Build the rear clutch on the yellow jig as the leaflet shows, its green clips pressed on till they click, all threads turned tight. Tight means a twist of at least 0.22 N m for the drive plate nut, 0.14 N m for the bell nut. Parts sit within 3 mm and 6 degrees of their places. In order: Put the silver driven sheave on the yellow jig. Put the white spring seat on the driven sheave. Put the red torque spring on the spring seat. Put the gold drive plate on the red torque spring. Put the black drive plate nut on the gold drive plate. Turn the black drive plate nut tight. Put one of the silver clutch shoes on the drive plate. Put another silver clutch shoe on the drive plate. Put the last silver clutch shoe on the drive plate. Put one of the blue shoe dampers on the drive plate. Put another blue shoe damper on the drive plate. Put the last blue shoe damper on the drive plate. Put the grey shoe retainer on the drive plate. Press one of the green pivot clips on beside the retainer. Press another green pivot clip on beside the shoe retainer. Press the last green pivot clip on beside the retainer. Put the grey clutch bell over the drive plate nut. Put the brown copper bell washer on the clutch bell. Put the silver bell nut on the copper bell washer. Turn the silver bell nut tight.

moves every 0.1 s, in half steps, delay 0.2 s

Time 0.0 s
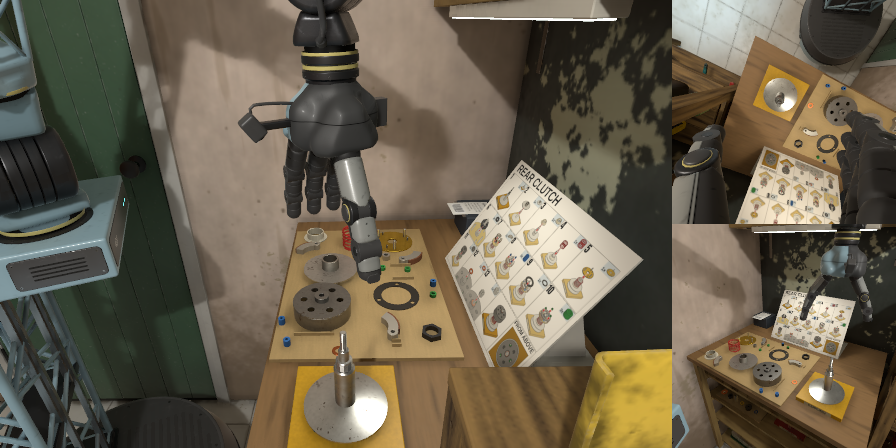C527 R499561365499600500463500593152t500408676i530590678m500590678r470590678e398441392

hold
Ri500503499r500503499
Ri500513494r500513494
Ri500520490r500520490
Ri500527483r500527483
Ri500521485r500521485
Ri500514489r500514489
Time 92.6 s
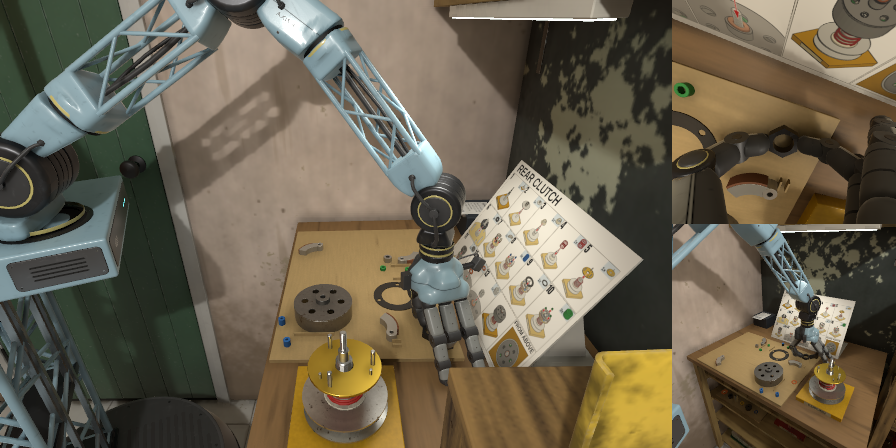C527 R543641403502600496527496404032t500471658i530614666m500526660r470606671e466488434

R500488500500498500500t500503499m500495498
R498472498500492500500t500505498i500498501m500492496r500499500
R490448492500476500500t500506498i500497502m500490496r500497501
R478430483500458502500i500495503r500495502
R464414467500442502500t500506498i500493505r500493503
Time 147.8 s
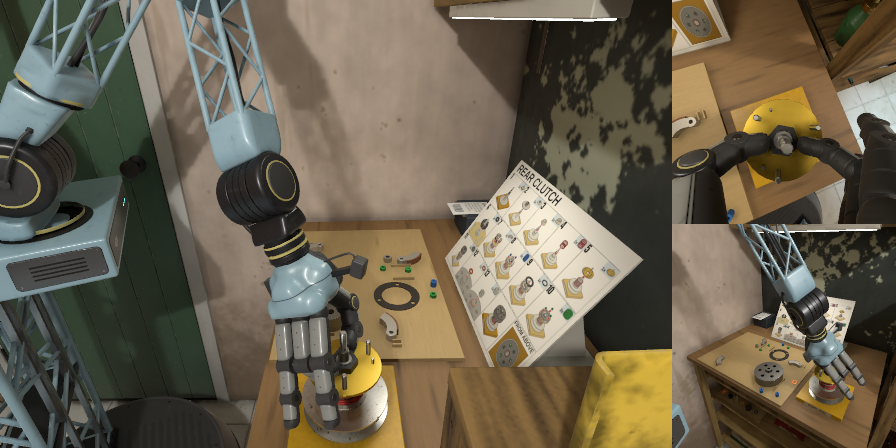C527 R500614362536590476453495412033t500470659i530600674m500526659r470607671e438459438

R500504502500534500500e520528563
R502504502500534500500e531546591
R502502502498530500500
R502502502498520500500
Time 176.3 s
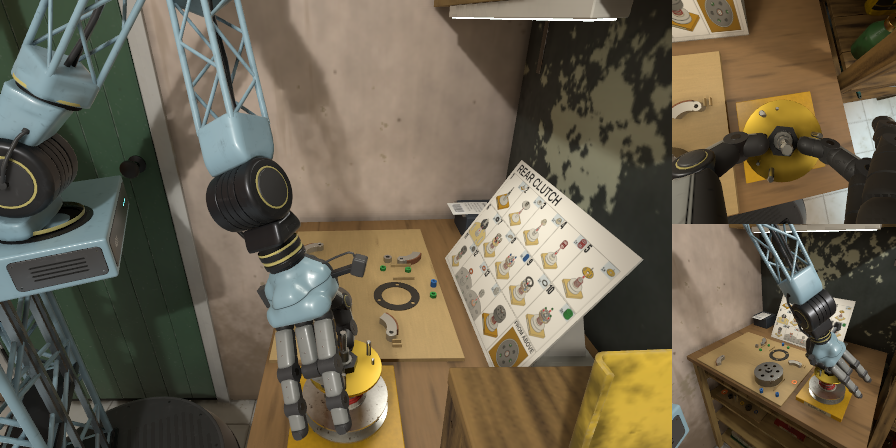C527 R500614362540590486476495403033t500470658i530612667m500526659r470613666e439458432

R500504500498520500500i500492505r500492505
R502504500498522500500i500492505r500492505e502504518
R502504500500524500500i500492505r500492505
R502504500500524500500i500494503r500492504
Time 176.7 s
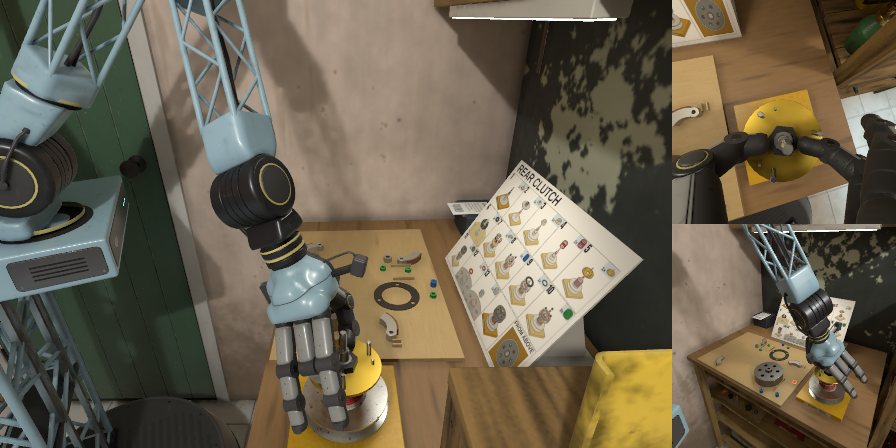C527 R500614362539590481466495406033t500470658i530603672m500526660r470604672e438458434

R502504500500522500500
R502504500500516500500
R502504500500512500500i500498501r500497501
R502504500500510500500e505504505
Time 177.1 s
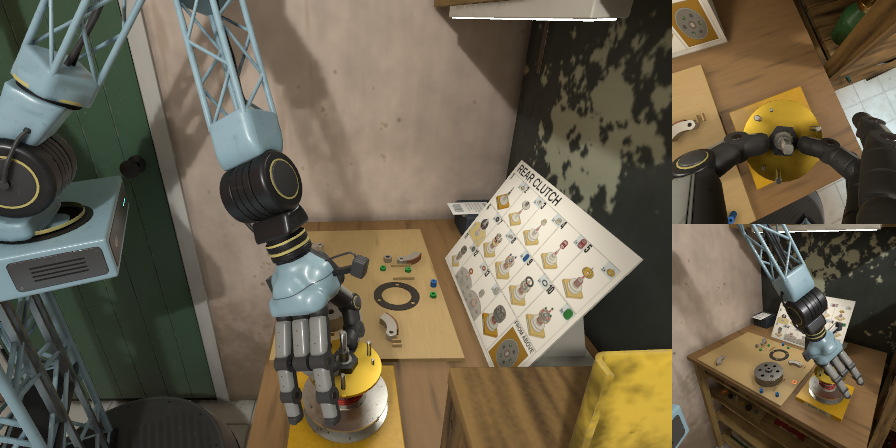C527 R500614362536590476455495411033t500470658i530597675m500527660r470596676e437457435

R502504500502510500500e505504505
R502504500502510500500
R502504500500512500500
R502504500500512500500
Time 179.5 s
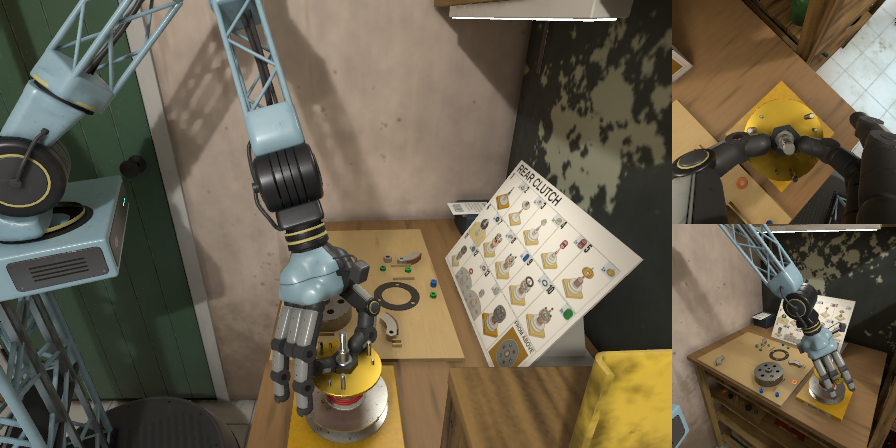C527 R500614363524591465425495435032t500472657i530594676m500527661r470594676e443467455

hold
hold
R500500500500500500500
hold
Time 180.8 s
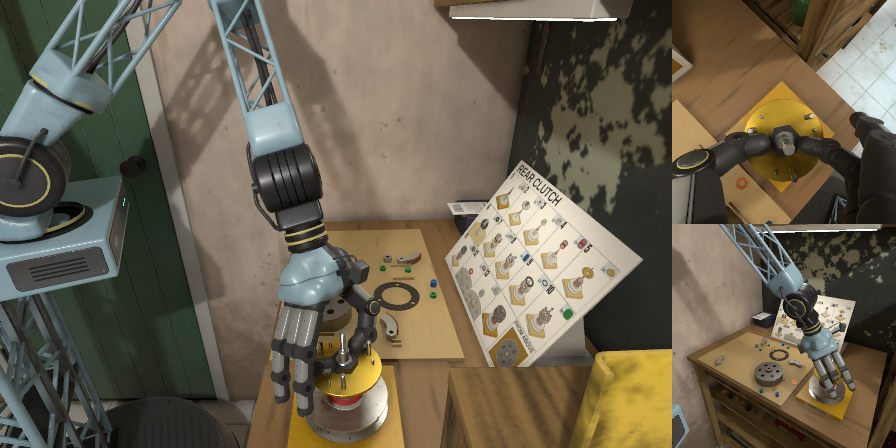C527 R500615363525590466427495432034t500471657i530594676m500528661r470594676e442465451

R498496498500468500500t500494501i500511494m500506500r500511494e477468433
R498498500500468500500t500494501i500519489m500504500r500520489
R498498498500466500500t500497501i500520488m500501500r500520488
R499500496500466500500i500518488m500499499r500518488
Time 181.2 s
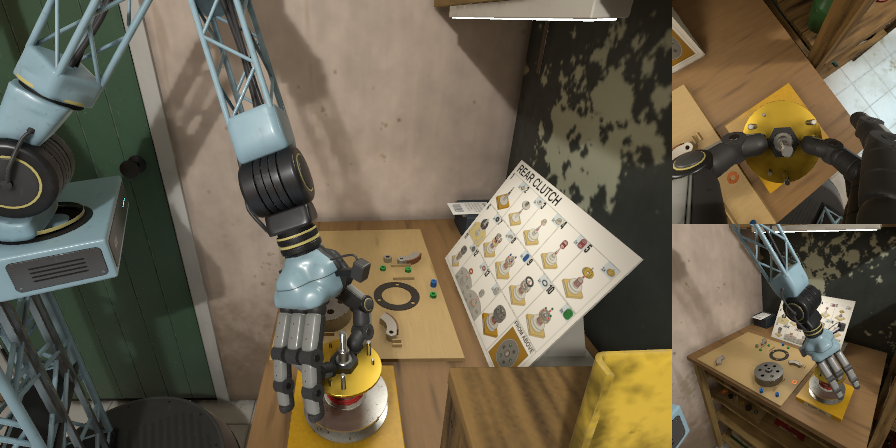C527 R500614362531590471441494419043t500466657i530600674m500533661r470600673e437458437

R500500500500466500500t500501500i500511492r500511491
R500500500500466500500i500508494r500508494e498498472
R499500496502466500500t500499500i500505496m500499500r500505496
R500502498502476500500t500502500m500496500
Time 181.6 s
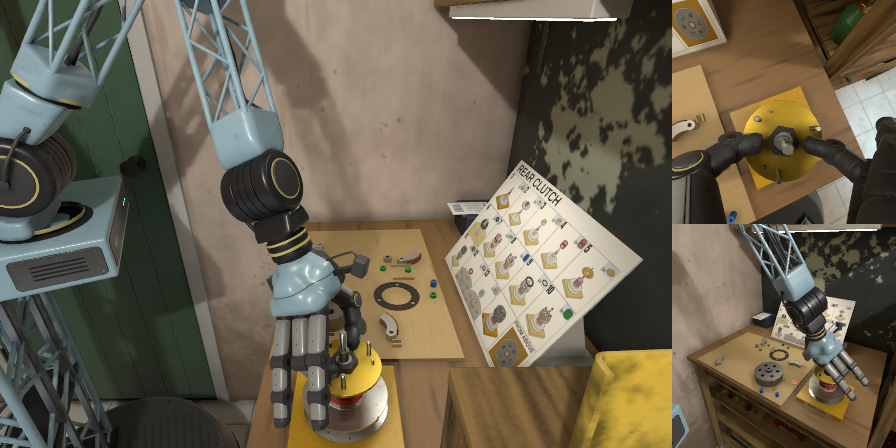C527 R500614362537590479461494408045t500464658i530621660m500532660r470621660e437457433

R500504500500488500500t500506500m500493500
R500504502t500509500m500490500
Rt500511500m500495500
Rt500499500m500499500
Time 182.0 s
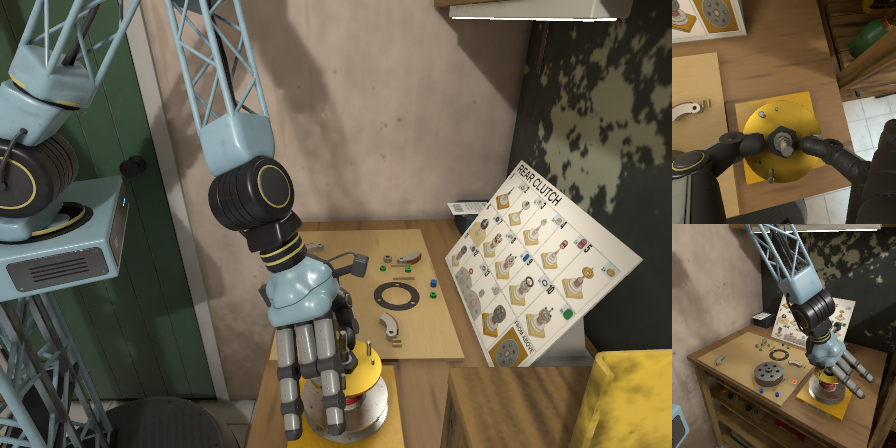C527 R500615362540590484475494403037t500468658i530625657m500527660r470625657e438457430

Rt500503497i500498502m500491495r500497502
Rt500509494i500494505m500481490r500494505
Rt500515492i500491508m500475486r500493506
Ri500492507m500477488r500492506
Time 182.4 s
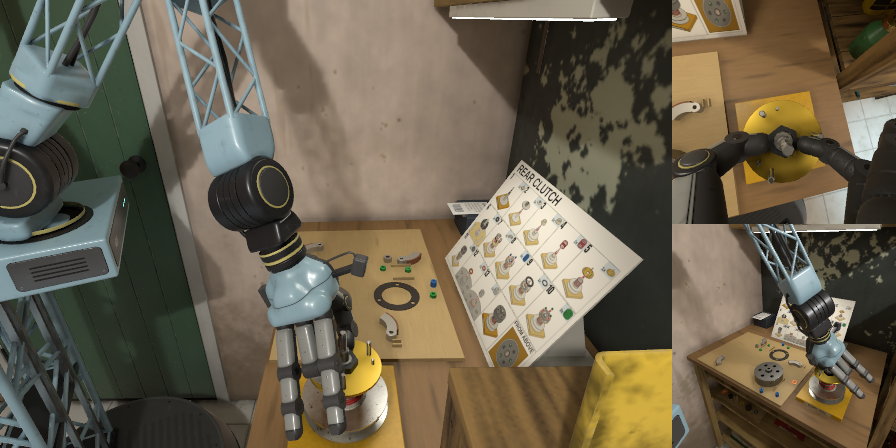C527 R500615362540590485475494403031t500470658i530624658m500525659r470623659e438457430

R500500500500504500500t500517492i500492506m500475487r500492506
R500500500500512500500i500492506r500492506
R500502500500518500500r500492505
R500502500500522500500i500498501r500492505
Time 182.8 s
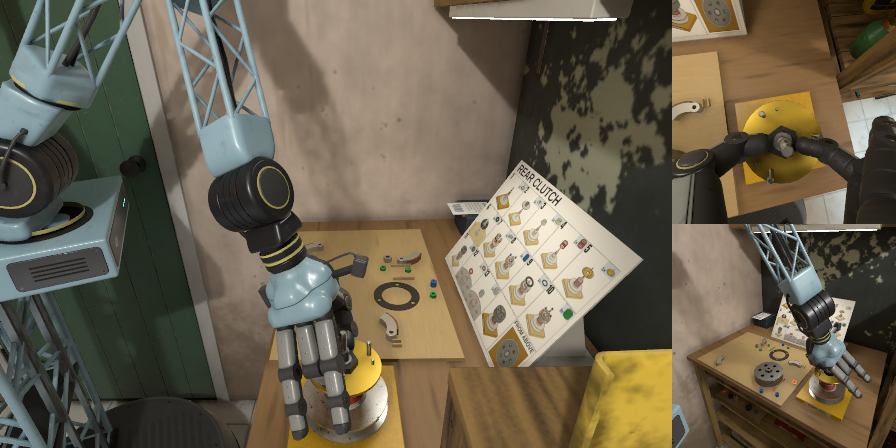C527 R500615362540590484474494404031t500471658i530612668m500524659r470613666e438457431

R500502500502522500500r500492505
R500502500502518500500r500492505
R500500500500496500500i500497502
Ri500495503
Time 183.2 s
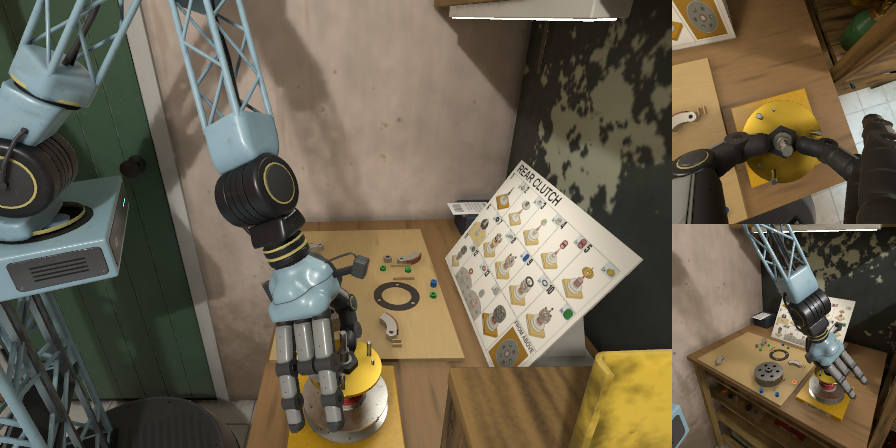C527 R500615362538590480462495408031t500471658i530607670m500525659r470604672e437457431

hold
hold
hold
R496502501t500512494m500482492
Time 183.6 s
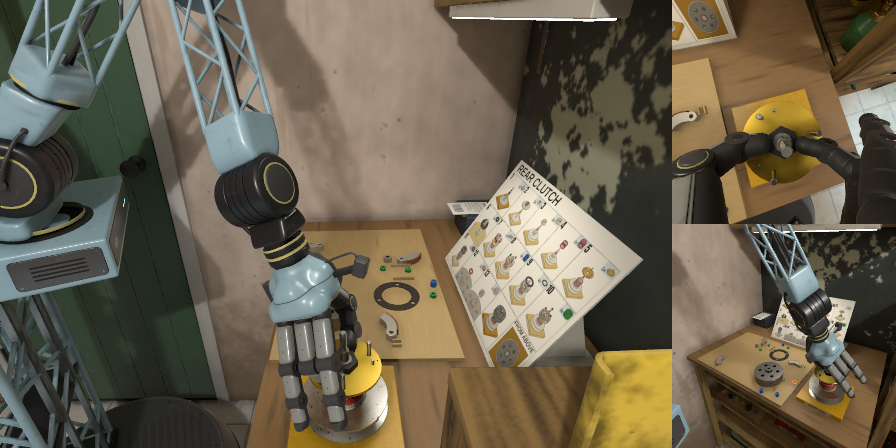C527 R500614362538590481465494406030t500471658i530603673m500524659r470599675e437457431

R496504501t500504498m500494498
R494504501500500500500t500499500m500500501
R496504501500496500500m500501500
R496502501500484500500t500499500
R500498500500474500500t500499500m500502500
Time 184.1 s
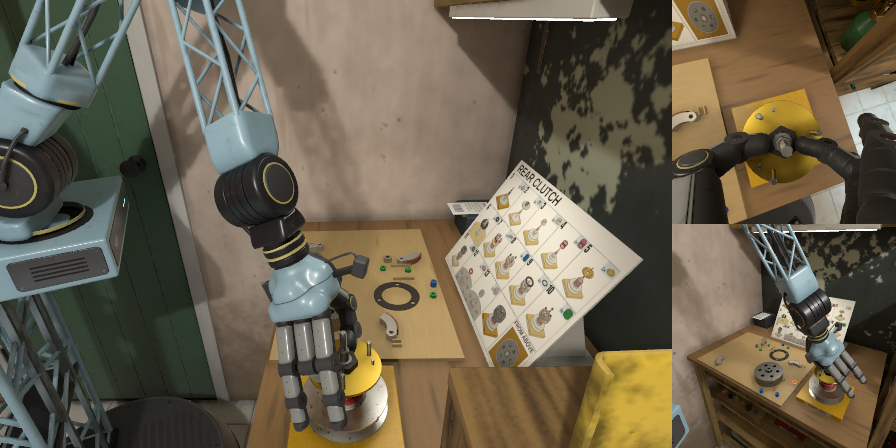C527 R500615362538590480466494406031t500470658i530603673m500524660r470599675e437457432

R500498500500476500500t500496500m500504500
R502498498500486500500t500494500i500508495m500508500r500510494
R500500498500492500500t500496500i500513491m500506500r500514491
R500500500500492500500i500517488r500515490
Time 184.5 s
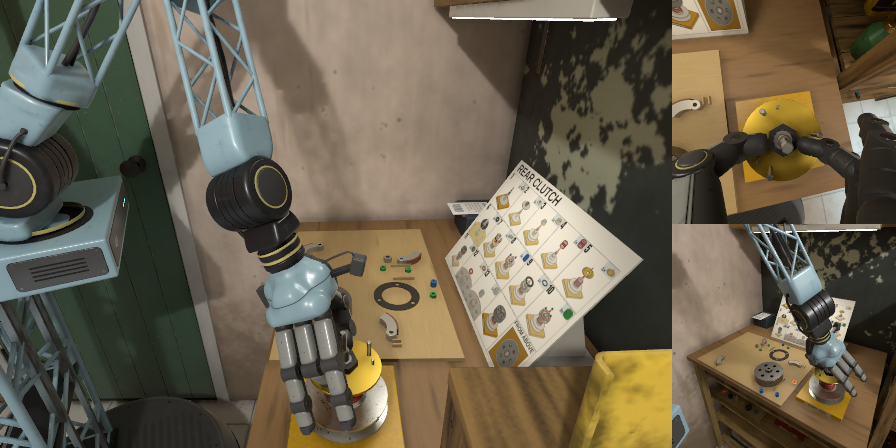C527 R500614362541590486480494402037t500468658i530603673m500528659r470599675e438457430

R502500500500490500500m500504501r500514490
R502500500500492500500i500509493r500512491
Ri500505496m500503502r500508493
Rr500504496
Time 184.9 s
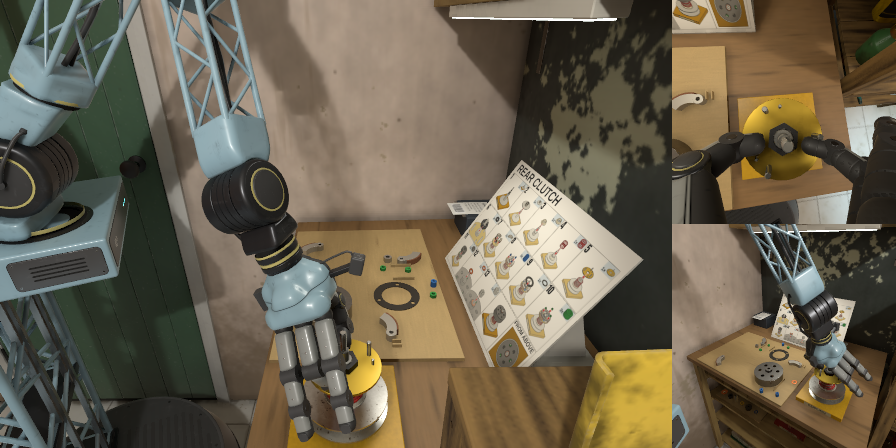C527 R499614362541590488485494401044t500465658i530621660m500531659r470620661e438457429

Ri500502498r500502498
Rm500504502r500503497
Rr500503497
Rr500505496
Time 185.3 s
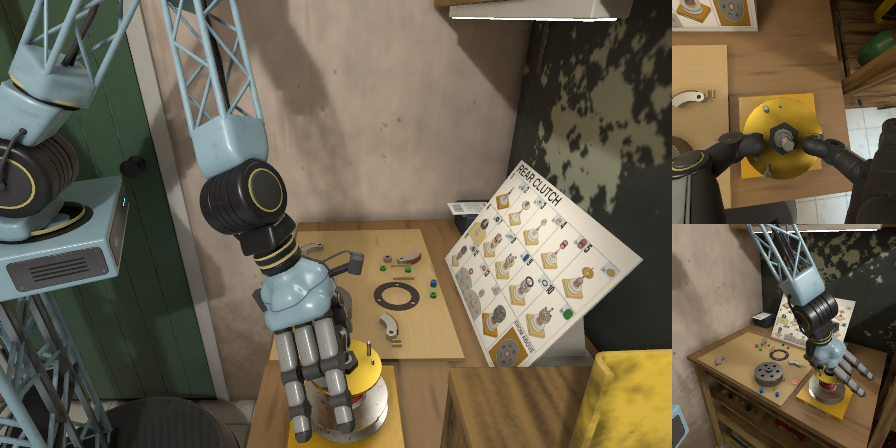C527 R499614362541590488485494401044t500465658i530624657m500532660r470620661e438457429

Rr500505496
Rm500504502
Rr500503497
hold
Rm500504502
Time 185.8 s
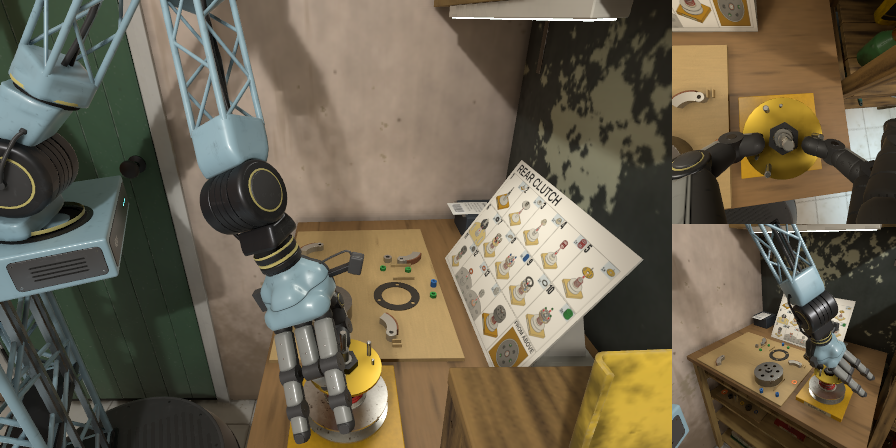C527 R499614362541590488485494401044t500465658i530624657m500532660r470624658e438457429

hold
hold
R503500497502494502500m500504502
R503500497502492502500
hold
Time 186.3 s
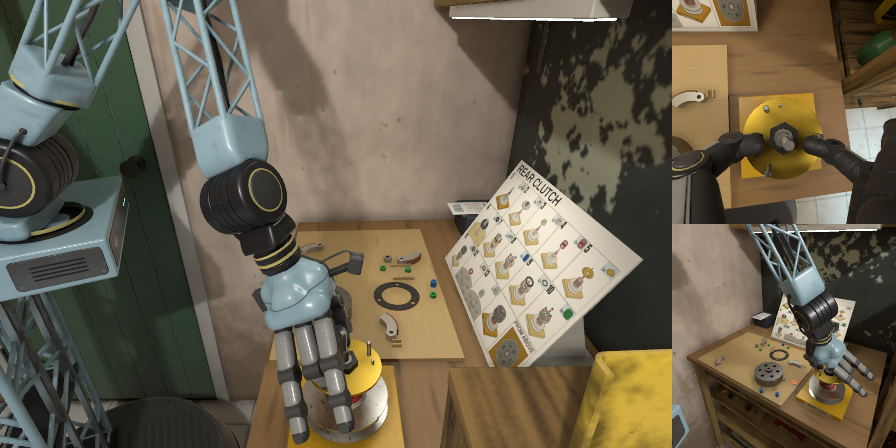C527 R499614362541590489486494401044t500465658i530624657m500532660r470625657e438457429

R506500499500496500500m500505502
hold
R506500499500498500500
hold
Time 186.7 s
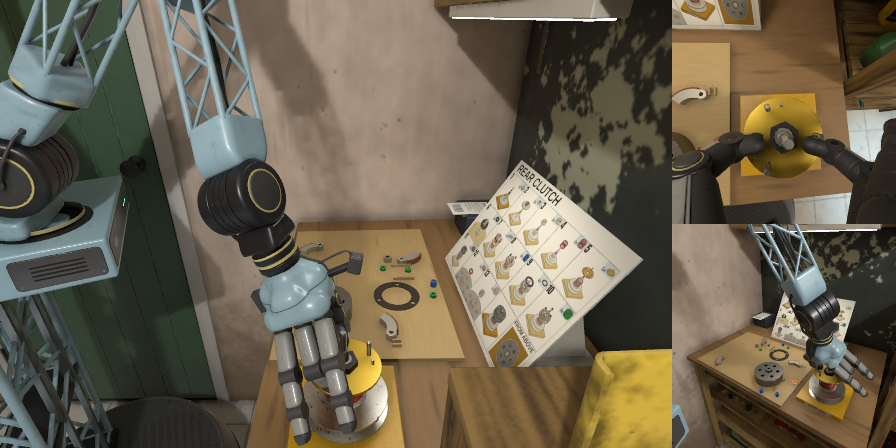C527 R499614363541590490488494401045t500465658i530624657m500532660r470625657e438457428

hold
Rm500504501
hold
hold
R505500497
R505500497500496500500
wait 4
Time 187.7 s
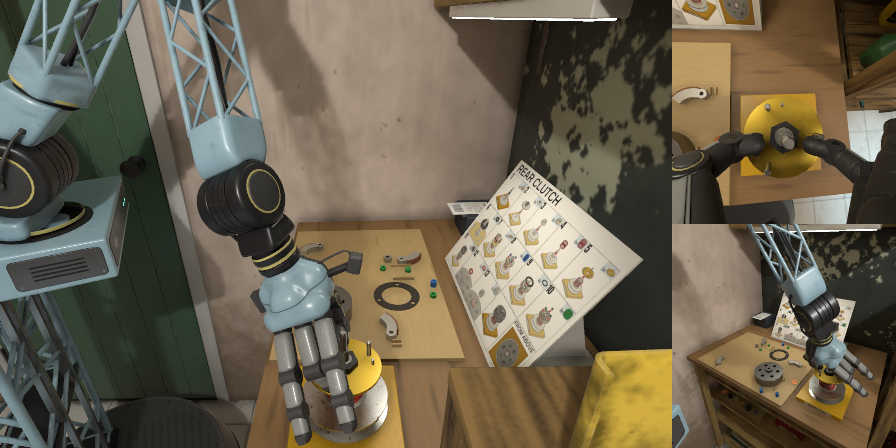C527 R499614363542590490489494401045t500465658i530624657m500532660r470625657e438457428

hold
hold
hold
hold
hold
hold
hold
hold
hold
Rm500503501
hold
hold
hold
hold
hold
hold
hold
R505500497500496500500
Rm500504502
hold
Rm500504502
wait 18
R508500498500496502500
hold
hold
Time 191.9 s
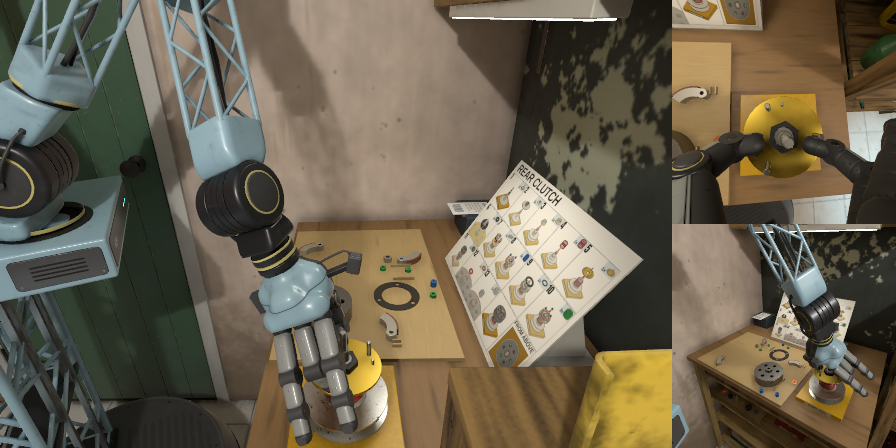C527 R499614362542590491490494401045t500465658i530624657m500532660r470625657e438457428

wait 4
Rm500504503
hold
hold
R508500498500504500500
R506500499500512500500m500504502
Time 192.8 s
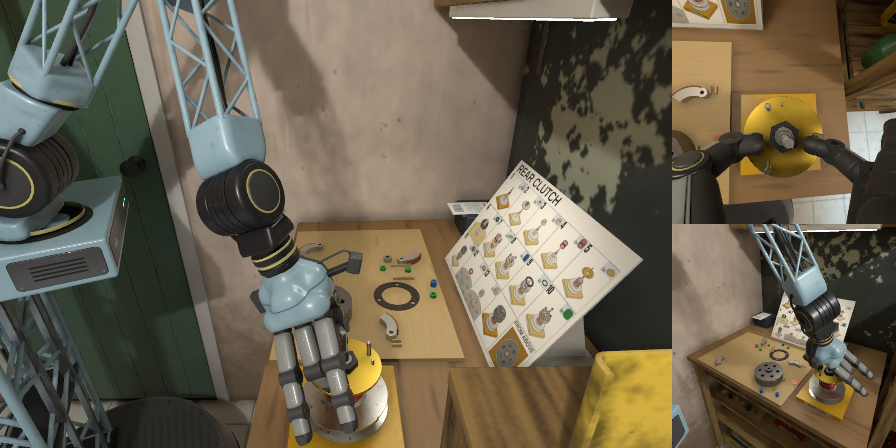C527 R499614363541591491490494401045t500465658i530624657m500532661r470625657e438457428

R506502499500516500500
R504502499500516500500m500504501
R502502498500512500500m500504500
hold
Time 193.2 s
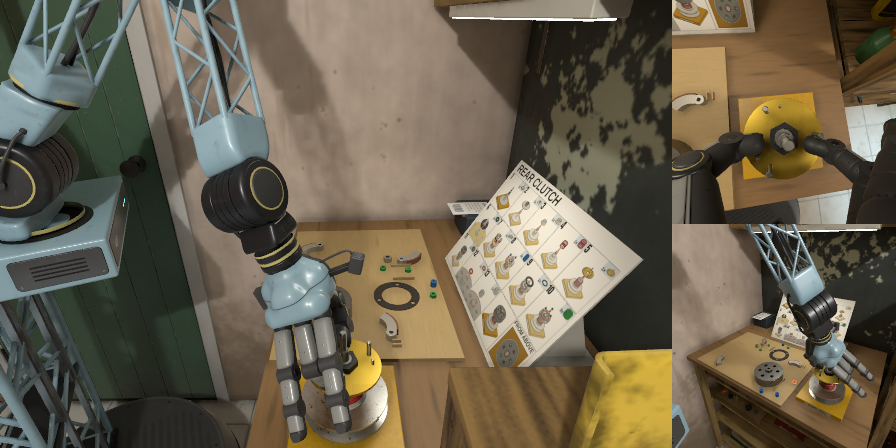C527 R499614362541590486480494402045t500465658i530624657m500533661r470625657e437457430

R500500498m500503500
Rm500502500
hold
Rt500502500m500498500
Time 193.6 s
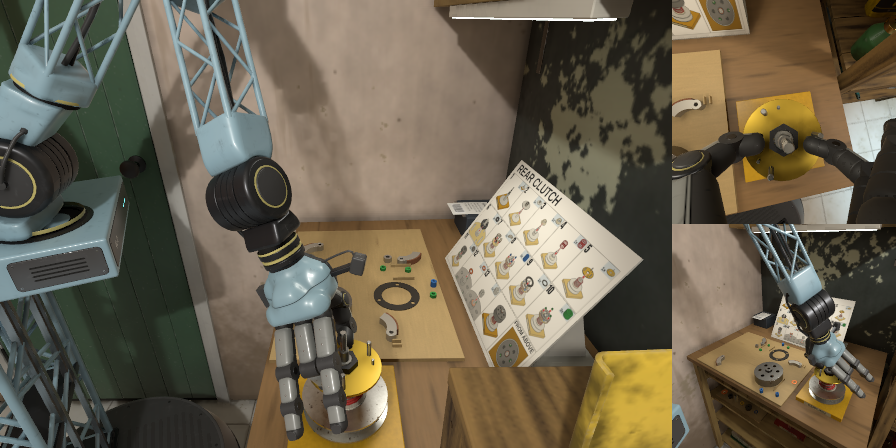C527 R500614362540590485477494403047t500465658i530624657m500534661r470625657e437457430

R500502498500498502500t500504499i500498502m500492497r500498502
R500500498500496502500t500513495i500494505m500478491r500493506
R500500500502496500500t500501500i500501499m500499500r500501500
R500494502502496502500t500496501m500508503
R500486502503496505500t500494502m500511504
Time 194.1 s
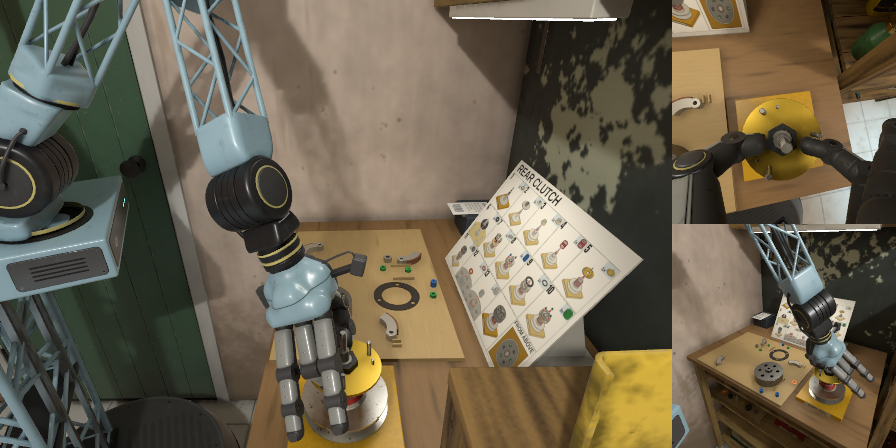C527 R499614362540591486479494402030t500470656i530621660m500523657r470621660e437457429

R504478499504494509500t500496501m500505501
R504478499505494513500e500502518
R506480499504492518500m500502500e517516539
R506482501505490523500m500501500e532528552
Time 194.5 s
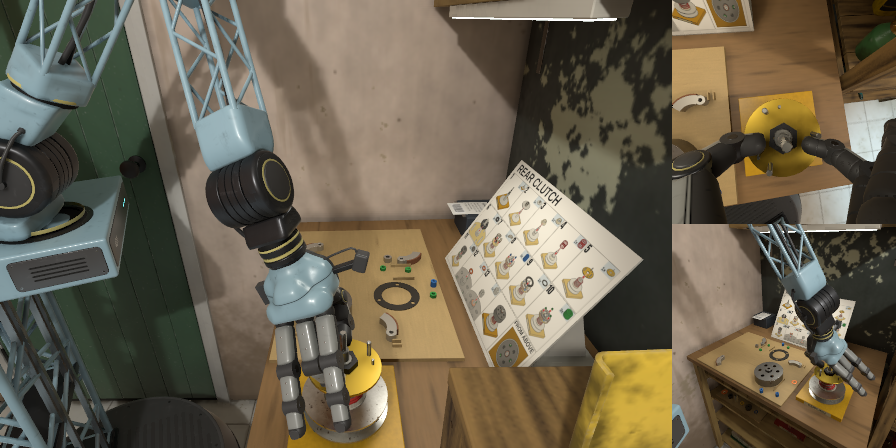C527 R499611362536593490482496402044t500465658i530625657m500532660r470625657e436456429

R506476501507488529500e538534549
R504474499507486533500m500499500e535534535
R502476500507486533500e532532524
R502480500506490527500t500501500
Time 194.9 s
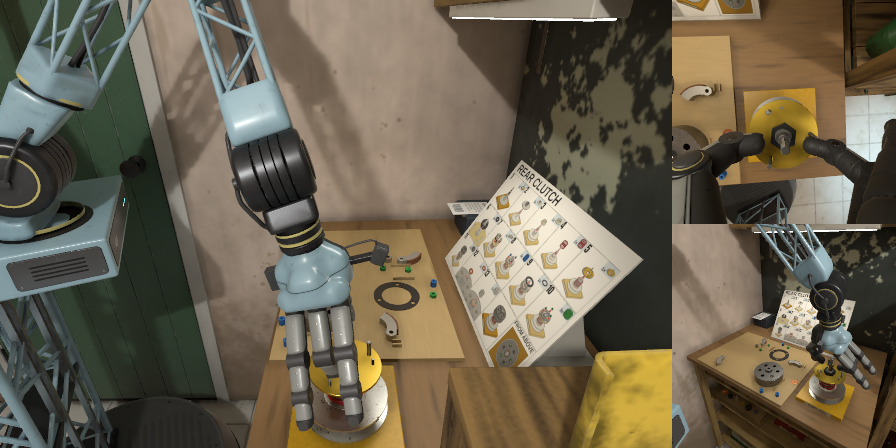C527 R500607362520598495490497401045t500465658i530625657m500533660r470625657e442461439

R504484499505492521500
R502488502501494514500
R500492500500496508500
R500498500501498504500
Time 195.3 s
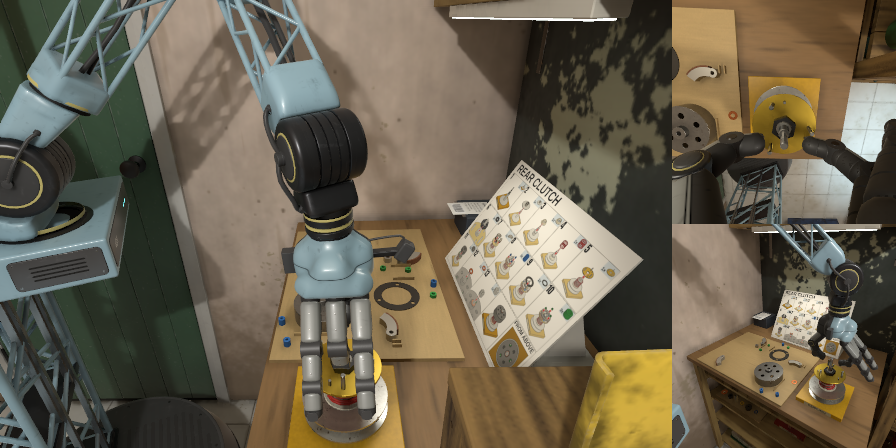C527 R500603362503600500497500400044t500465658i530625657m500532660r470625657e446466441

hold
hold
hold
hold
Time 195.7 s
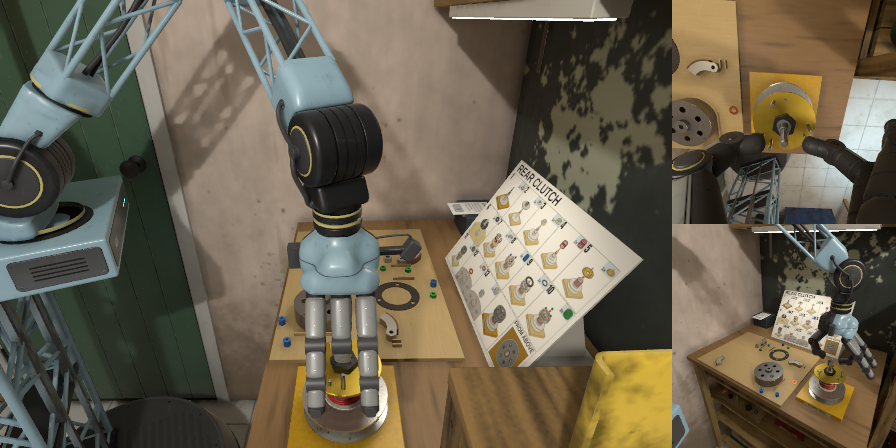C527 R500603362500600500498500400044t500465658i530625657m500532660r470625657e447467441

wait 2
Rt500494506m500506506
Rt500478517m500523516
Rt500457519m500543518
Rt500450511m500546511
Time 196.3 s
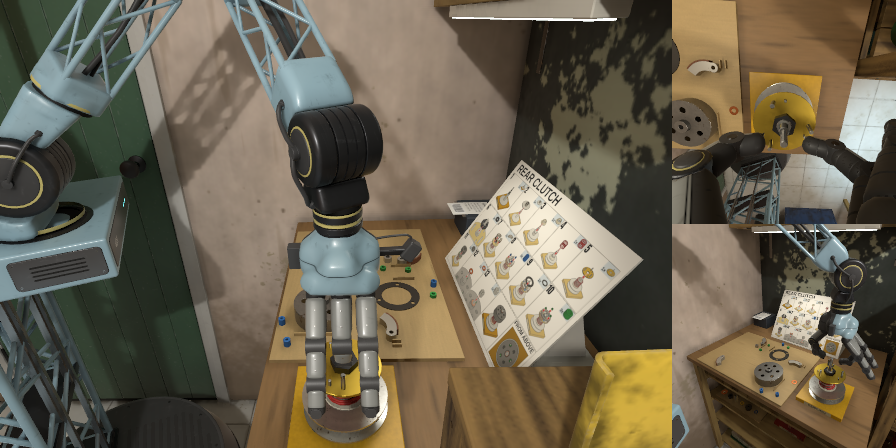C527 R500603362500600500498500400051t500462662i530625657m500537664r470625657e447467441

Rt500464502m500528503
Rt500481497m500516498
hold
Rm500504499
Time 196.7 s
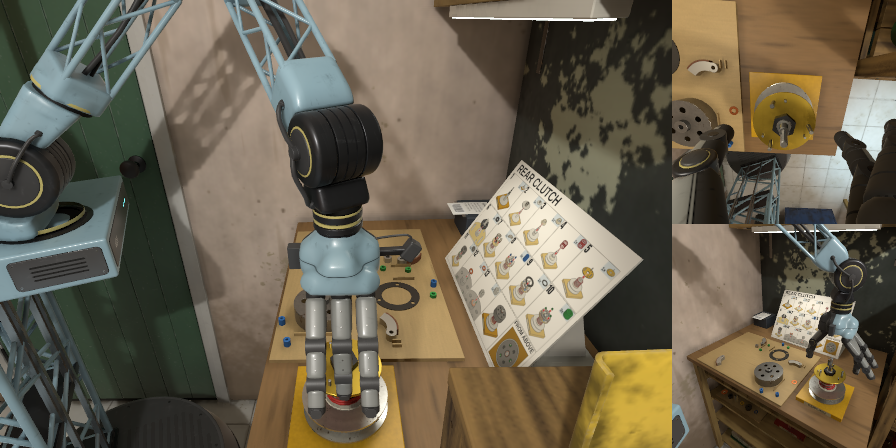C527 R500603362500600500498500400151t500411677i530625657m500585679r470625657e447467441

hold
Re493490487
Re483478469
R498498500e476472458
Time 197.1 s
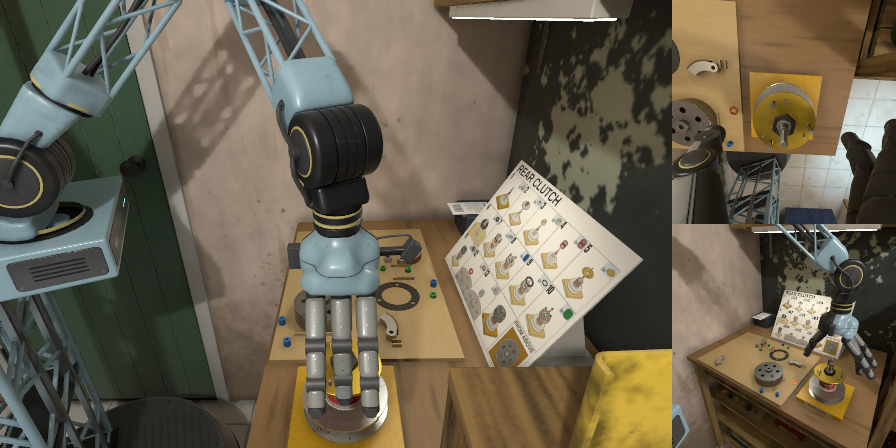C527 R500603362500600500498500400152t500408676i530625657m500590678r470625657e447466441

Re476472456
R500498502e476476456
Re476478456
Re478480458
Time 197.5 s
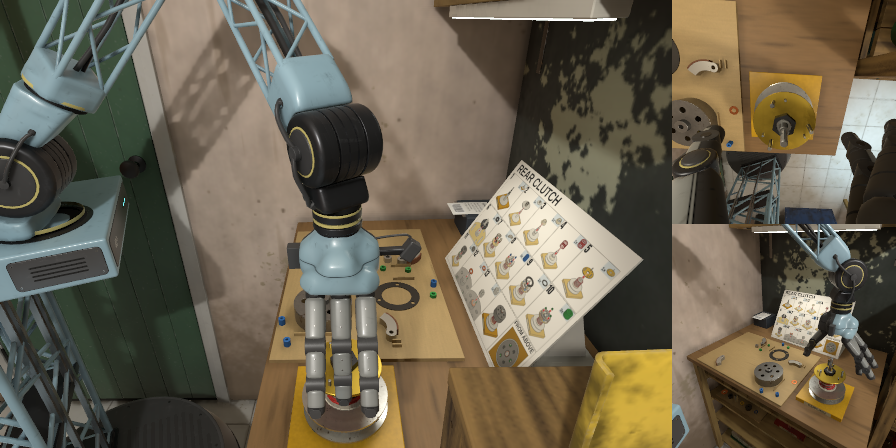C527 R500603362500600500498500400152t500407676i530625657m500590678r470625657e442461432

Re478480458
Re481484459
Re479486460
Re481486461
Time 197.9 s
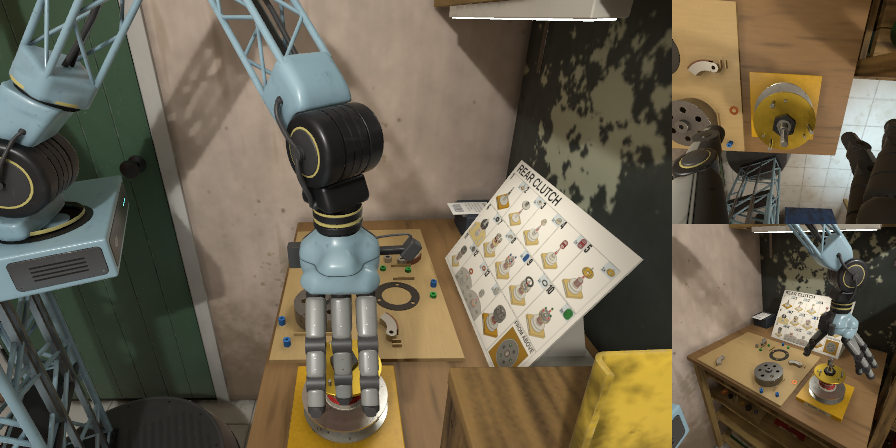C527 R500603362500600500498500400152t500407676i530625657m500590678r470625657e438457424

R500498502e481486461
Re481488461
Re481490461
Re481492463
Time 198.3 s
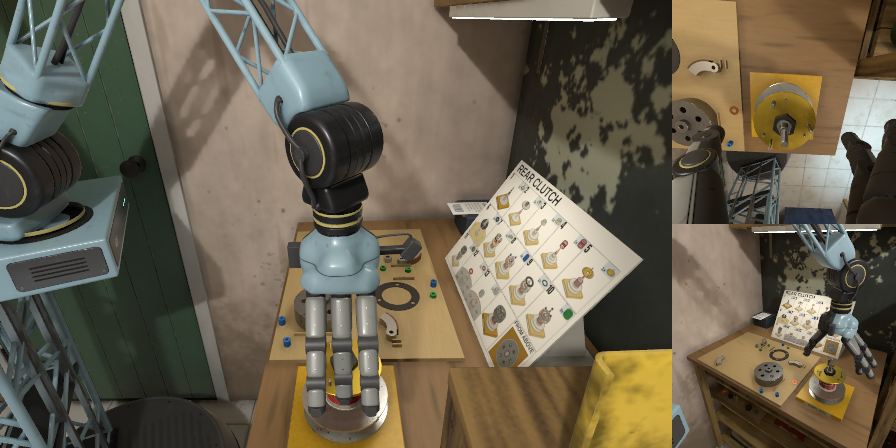C527 R500603362500600500498500400152t500407676i530625657m500590678r470625657e434454416

Re484492465
hold
hold
hold
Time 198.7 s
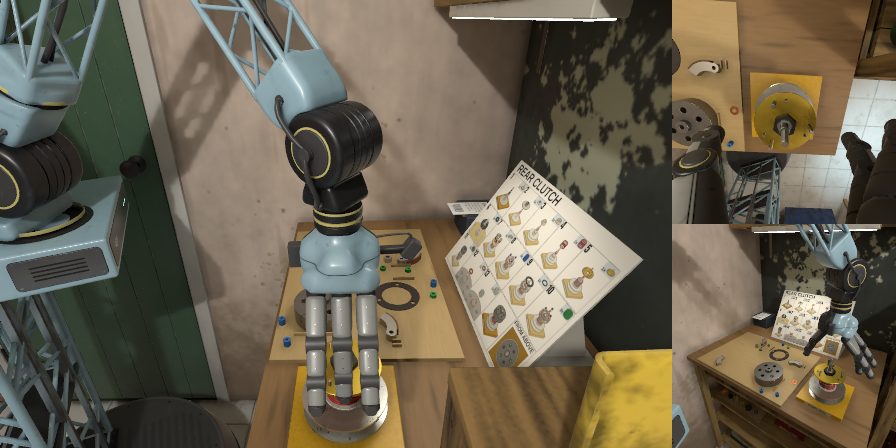C527 R500603362500600500498500400152t500407676i530625657m500590678r470625657e431453410

R500486502500496500500t500503500m500497500
R499472506500490500500t500506500m500494500
R496458526500480500500t500509500m500491500
R491456549500472500500t500510500m500490500
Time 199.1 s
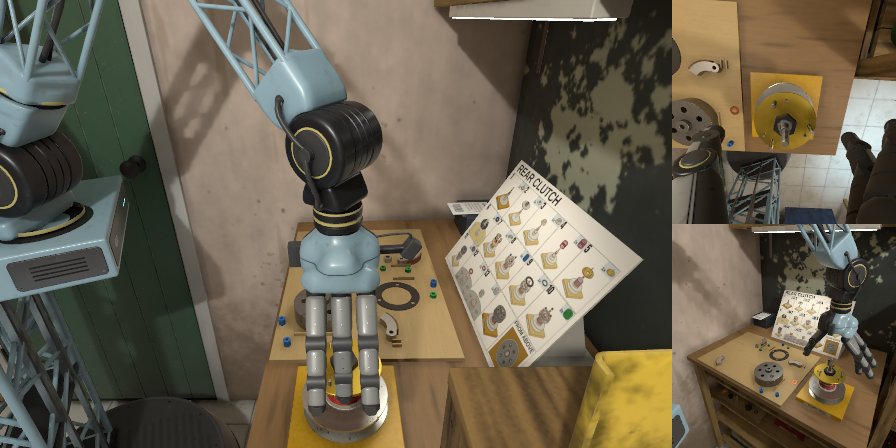C527 R500601362500600500500500400152t500409676i530625657m500588678r470625657e429451410

R488466574500464500500t500510500m500490500
R484480594500460500500t500509500m500490500
R483494604500456502500t500507500m500490500
R483500606500456502500t500506500m500489500
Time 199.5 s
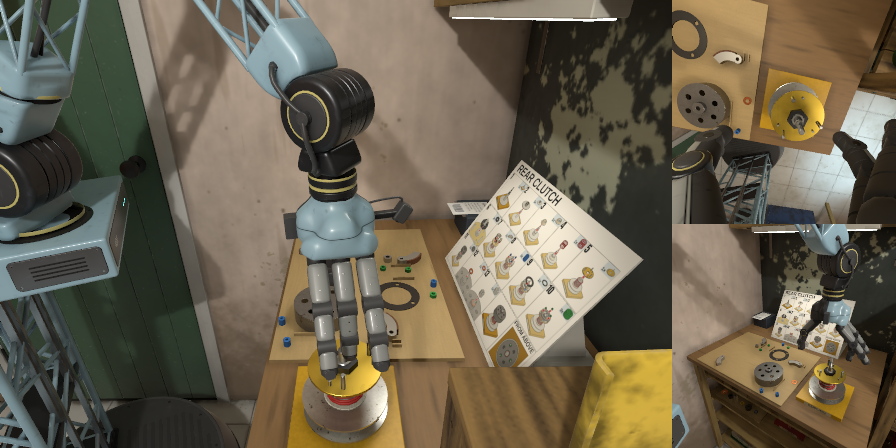C527 R498594374500600500521500402131t500421676i530625657m500575678r470625657e420446415

R483508604500456502500t500506500m500489500
R483512606500456500500t500507500m500489500
R481516605500456500500t500508499m500489500
R481518605500456500500t500508499m500489500
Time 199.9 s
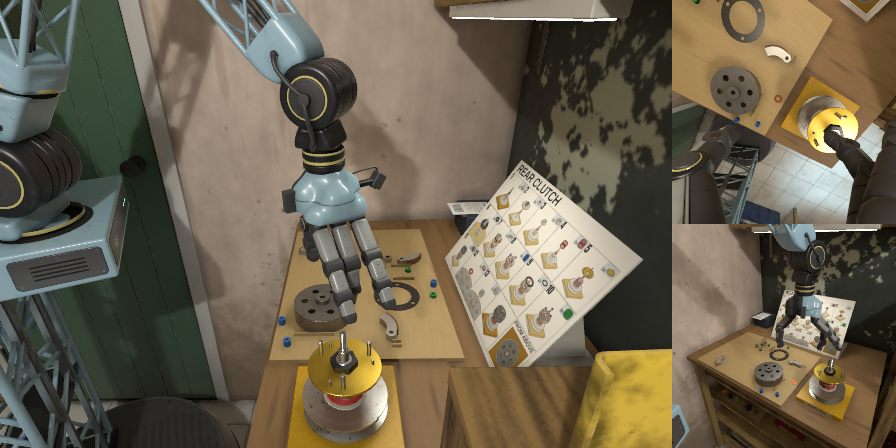C527 R494594395500600499550500413110t500429677i530625657m500562678r470625657e415443421

R482522602502456500500t500509500m500495500
R482526602502456502500t500509500m500495500
R482526601500456500500t500509500
R480526603500456500500t500509500
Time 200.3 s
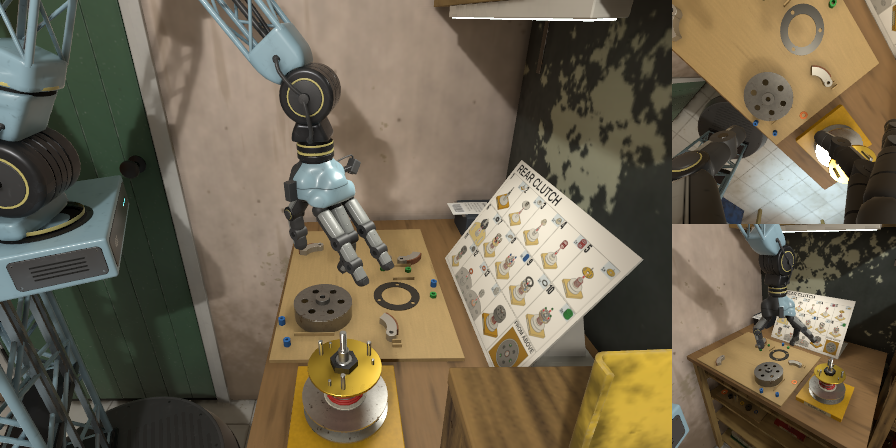C527 R491598416500600499574499433091t500438676i530625657m500552678r470625657e413442426

R480526603502456500500t500501500i500499501m500493499r500499501
R482528601502456502500t500514499i500494505m500475496r500495505
R482530600500456500500t500502500i500499500m500501500r500500501e517510521
R480530601500458500500t500502500i500501499r500501499e518512525
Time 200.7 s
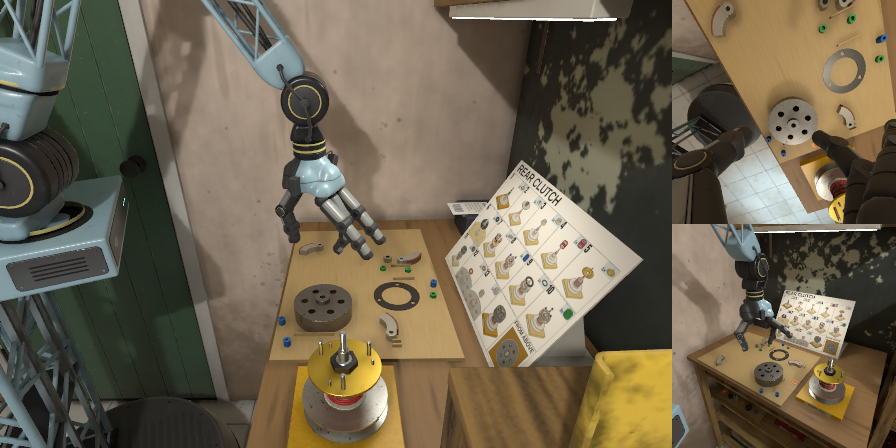C527 R487604437500600499591500460077t500445676i530624657m500545678r470624657e415443432

R480530601502456500500
R482532600502456500500r500502498
R482534601500456500500r500504497
R483534598500456500500
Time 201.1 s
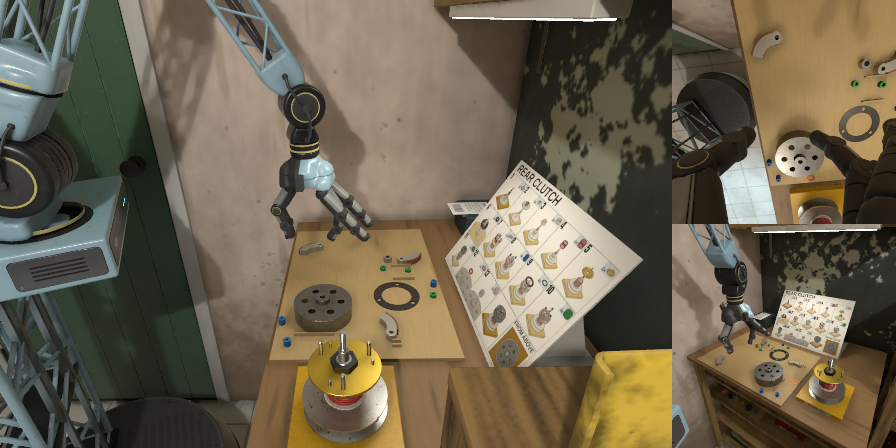C527 R483610457500600499599500490075t500449676i530624657m500548678r470622660e419446438

R482538594502458500500r500502498
R483540588502460500500
R485546577502462500500
R489548562500466500500
